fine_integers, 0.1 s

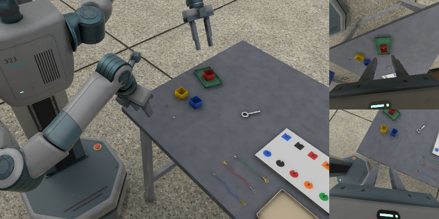R 430 235 200, -15 38 -91, 94 35 0, 40. L 211 698 148, 52 -8 -85, 15 99 0, 53. Camera 1023 -113 915, -56 41 -72, 59 81 1
42989,23504,20003,-15826,-22757,-3363,4009,21146,69812,14758,1983,25788,-576,5309

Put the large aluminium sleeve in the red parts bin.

done
